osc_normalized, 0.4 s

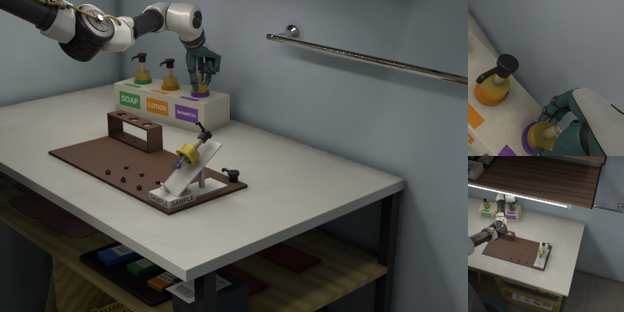R 471 -689 916, 0 0 -100, 89 -46 0, 30, tips 13 25 124, 24 70 125, 6 71 125, -10 40 62, -21 39 56. Base. Camera -1547 -654 1469, 93 -6 -35, -6 -100 0

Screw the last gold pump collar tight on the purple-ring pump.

[0.001, 0.001, -0.006, -0.005, 0.008, -0.522, 0.68, 0.008, -0.003, -0.001, 0.000, 0.000, 0.000, 0.000, 0.000, 0.000, 0.000, 0.001, -0.010, -0.006, 0.006, -0.006, 0.000, 0.000, 0.000]
